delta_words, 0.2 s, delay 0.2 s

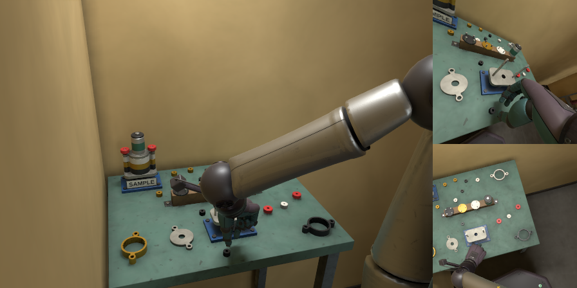R 46 531 625, 0 100 0, 37 0 93, 15, tips 15 32 124, 24 62 125, 6 62 126, -10 41 66, -22 39 60. Base. Camera 585, 1 43 90, 100 -2 0

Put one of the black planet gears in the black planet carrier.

R left 13 down 6 near 7 cw 2t500500500i500500499m500500500r500500500l500500500 B500500500
